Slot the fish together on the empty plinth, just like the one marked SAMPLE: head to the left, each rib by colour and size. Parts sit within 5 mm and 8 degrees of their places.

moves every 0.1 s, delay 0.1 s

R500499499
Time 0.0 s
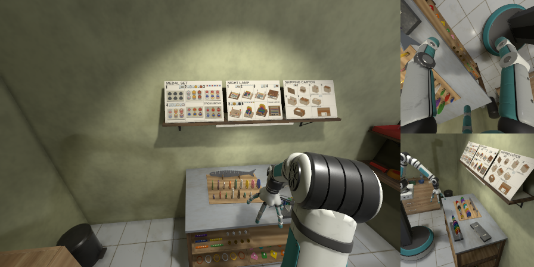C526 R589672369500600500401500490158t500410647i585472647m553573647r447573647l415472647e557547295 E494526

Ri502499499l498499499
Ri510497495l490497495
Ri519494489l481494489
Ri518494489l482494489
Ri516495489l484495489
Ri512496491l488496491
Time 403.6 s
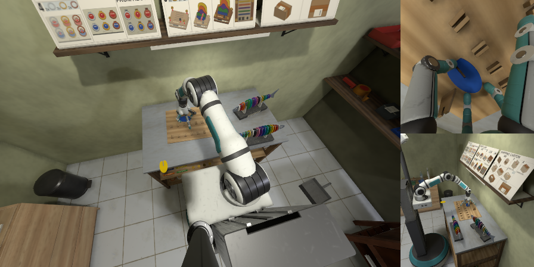C559 R465719418499600497400499491074t500454647i613464629m526537646r474536647l387463629e499591349 E486559

R470501497500500501500
R475501497r499502500
R479501497500499501500
R483501497r499502500
R487501497t500501499
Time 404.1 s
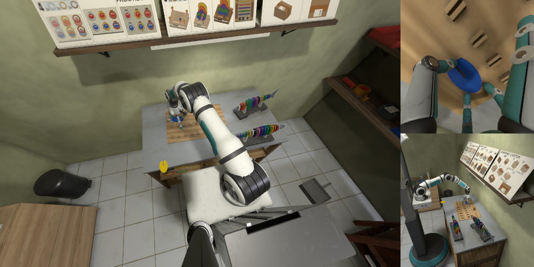C559 R450719417499600498400499490074t500454647i613464629m526537646r473537647l387463629e493597348 E486559

R492501498
R495501498r501500500
R498501498500499501500t500501500
Rr500501500
hold
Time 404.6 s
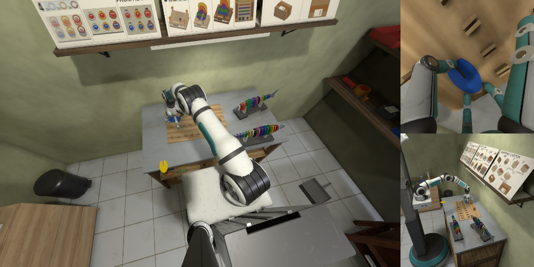C559 R447719416499600498401498490074t500455646i613464629m526537646r474536646l387463629e492598347 E486559

hold
Rr500501501
hold
Rt500501501
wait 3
Rr499500500
hold
Rt500499500
hold
hold
R497501498
R494501498499499500500
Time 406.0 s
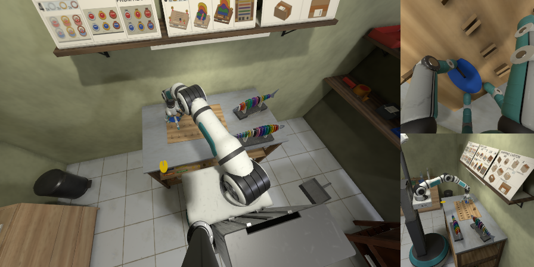C559 R447719417499600498401499490074t500455647i613464629m526537646r473536647l387463629e492598347 E486559

R490501497500498499500
R489501497500496500500t500501500
R489501496500493500500
R490501496500490499500r500503501
R490501496500486500500
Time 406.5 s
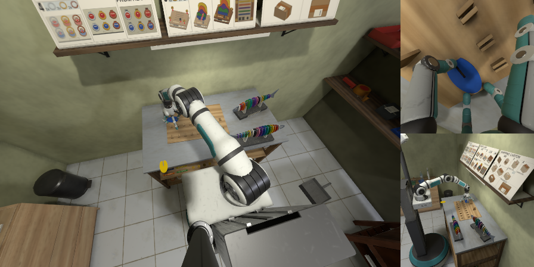C559 R441719416500600498402500481073t500455647i613464629m526537646r473534646l387463629e489602346 E486559

R492502495499483500500
R493502494499482500500t500501500r500504501
R493501494500481500500
R493501494500481500500r500500499
R493501493499482500500
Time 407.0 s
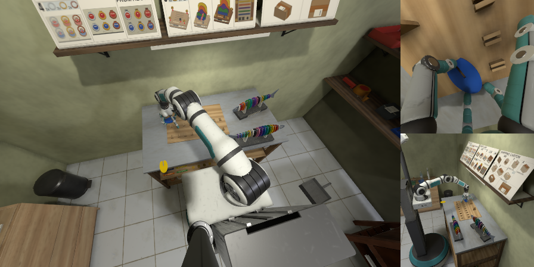C559 R436720414502600498413501451075t500455647i613464629m526537646r474538647l387463629e487603344 E486559

R494501492499483501500
R494501492500484501500r500499500
R493501492500487500500
R493501491500491499500
R494502491500496498500
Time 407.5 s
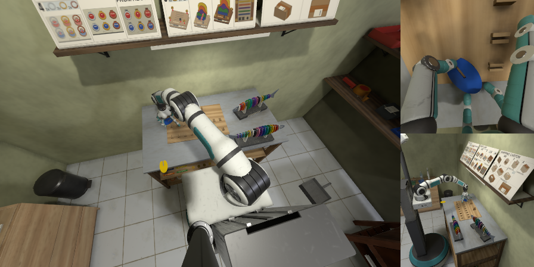C559 R432720410503600499430501429074t500455647i613464629m526537646r473537646l387463629e484603342 E486559

R494502491500499497500t500502499
R494502491500500496500
R494502491500500497500
R494501490t500501500
R493501489r500502501
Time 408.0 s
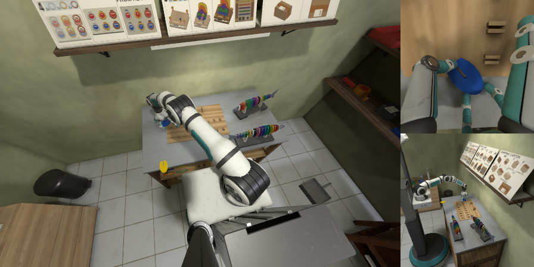C559 R429720406509600500431506427072t500455646i613464629m526537646r474534646l387463629e481605340 E486559

R491501487r500503501
R490501487
R491501487r499504501
R492501488
R493501490499500501500t500501501
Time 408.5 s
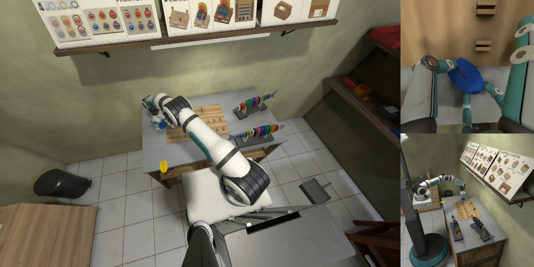C559 R424720401509600500432506427072t500455646i613464629m527537646r474534646l387463629e478604337 E486559

R495502492499500502500r499505502
R497502493499500503500t500500501
R498503493499500504500
R498503493499500504500r498505501
R498503493
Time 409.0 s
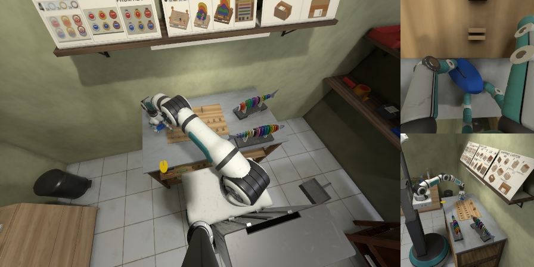C559 R421720398503600499431502427073t500455647i613464629m527537646r474536647l387463629e478601337 E486559

R497503493499499501500
R496502493t500500499
R495502491
R495502490
R496502491
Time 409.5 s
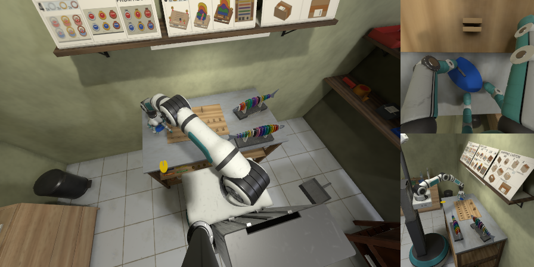C559 R418721395501600499432500427073t500455646i613464629m527537646r474536646l387463629e477601335 E486559

R497502493
Rr498505501
Rr498506501
hold
hold
Rt500499501
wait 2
R498501495r499505502
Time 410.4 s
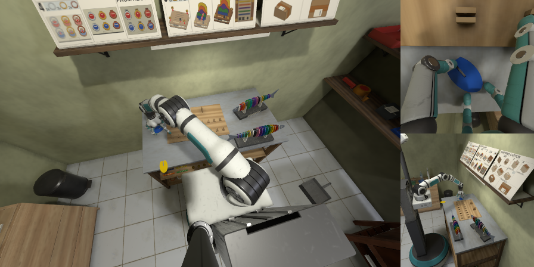C559 R416721393501600499432500427074t500455647i613464629m527537646r473537646l387463629e476601335 E486559

R496501492
R493502489
R491502486499499500500r499504501
R490502484499492500500
R490502484500485499500t500501500
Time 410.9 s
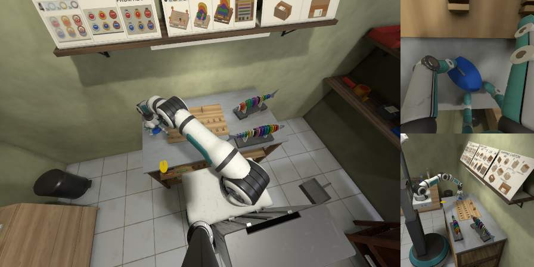C559 R412721389501600498433500425075t500454647i613464629m527537646r473537647l387463629e474600332 E486559

R491502483500482499500r499503501
R492502482500482500500
R494502482499482500500t500501499
R495502481499481499500
R496502481500481499500
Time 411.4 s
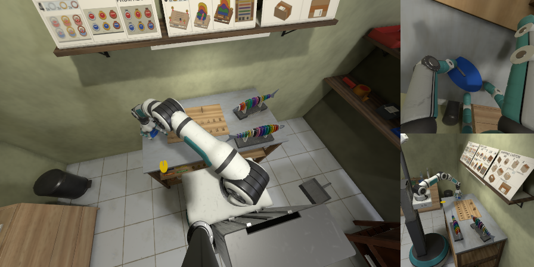C559 R407721381502600499461500408074t500455647i613464629m527537646r473536647l387463629e471598328 E486559

R497502481500481499500
R498502480500481499500
R499502480500481499500r500505501
R501502480500482499500
R502502480500482499500r500506501
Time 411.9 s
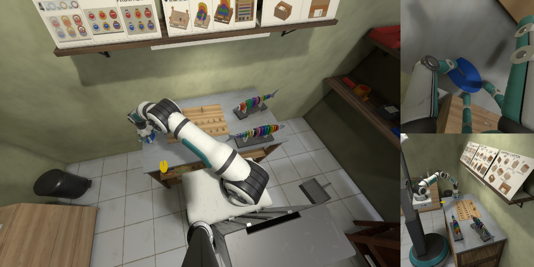C559 R405721371502600500496500400073t500455646i613464629m527537646r473535647l387463629e469594324 E486559

R504502480500481499500t500500501
R505502479500482500500
R507502476500489500500
R508501473500496499500r499506501
R509502469
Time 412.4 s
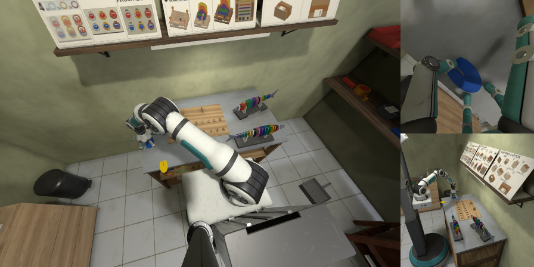C559 R407721361501600500522500402074t500455647i613464629m527537646r474537647l387463629e468587319 E486559

R510502465
R511502464
R510502464r498504501
R510502465
R510502465
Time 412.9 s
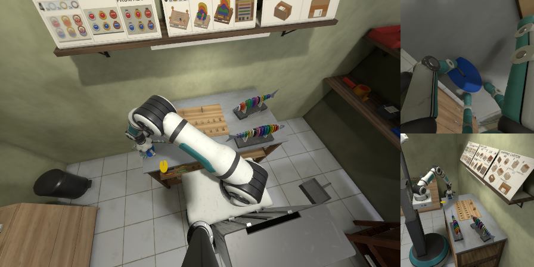C559 R411721343502600501523500403074t500455647i613464629m527537646r474537646l387463629e468579311 E486559

R511502465r498504501
R511502465t500500499
R510502466
R509502469
R508501473
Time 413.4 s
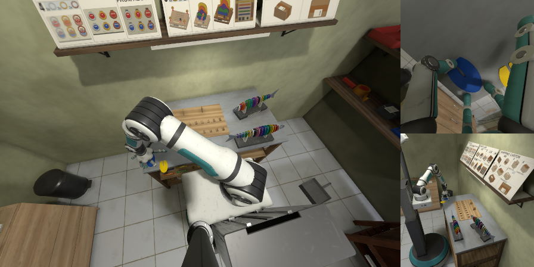C559 R415721326502600500522500403074t500455646i613464629m527537646r473536646l387463629e467573303 E486559

R508501477
R506501483
R504501488
R503501493t500500501r501498500
hold
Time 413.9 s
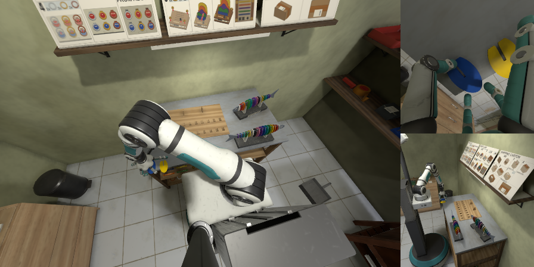C559 R418721317502600501523500403077t500455646i613464629m527537646r472540647l387463629e467571299 E486559

R502500499r501496499
hold
hold
R502501497
R503501495
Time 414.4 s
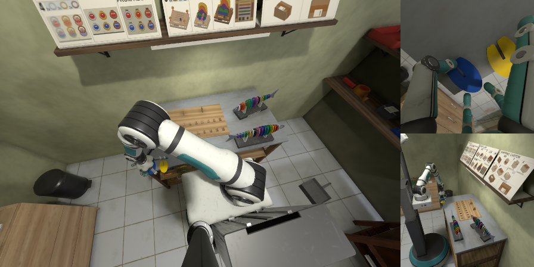C559 R418721316502600501523500403074t500455647i613464629m527537646r473536646l387463629e467571299 E486559

R503501494t500501500
R502501494
R502499496
R502498498
R501495499
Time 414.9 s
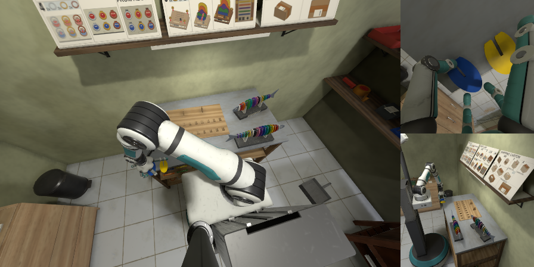C559 R418721314502600501523500403074t500455647i613464629m527537646r473536646l387463629e467570298 E486559

R501492500
R501490499
R502489498
R502492499
hold
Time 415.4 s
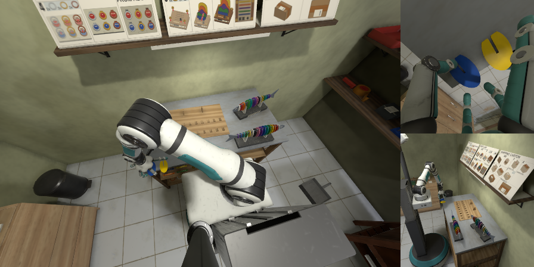C559 R419716314502600500523500403074t500455647i613464629m527537646r473536646l387463629e469567297 E486559

hold
hold
hold
R503497492507500502500t500502500m500499500r501499500
R504495485514500503500t500505500m497496500r503496500
R505495482516500504500t500509500m495494500r505493500
